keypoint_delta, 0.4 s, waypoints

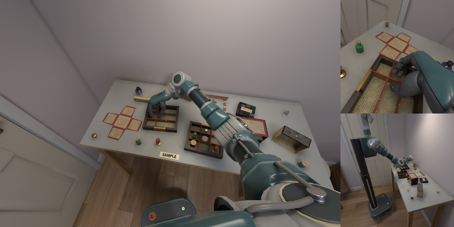R -73 631 417, -10 92 -37, -99 -7 11, 19, tips 15 30 124, 24 63 126, 6 64 125, -10 41 66, -21 39 59. Base. Camera 666, 0 83 56, 100 0 0

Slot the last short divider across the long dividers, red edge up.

R557450518489500496483500512t500500500i500500500m500500500r500500500l501500499
